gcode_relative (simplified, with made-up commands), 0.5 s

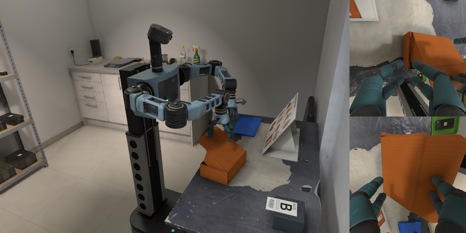R 421 -4 204, 0 0 -100, -100 0 0, 94, tips 19 -55 131, 19 55 131, -19 55 131, -19 -54 131. L 418 170 203, 19 -38 -91, -8 -93 37, 16, tips 18 16 131, 19 -16 131, -19 -16 131, -19 16 131. Base. Camera 852 -1106 856, -49 77 -41, 86 51 -7

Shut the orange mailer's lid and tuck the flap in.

T1 G91 G1 X-4.5 Y0.4 Z-7.0 A0.0 B0.0 C0.0 S93.3
T1 M100 (middle) 0.0 -0.1 -1.0
T2 G91 G1 X0.5 Y0.6 Z-0.5 A0.0 B0.0 C0.0 S15.7
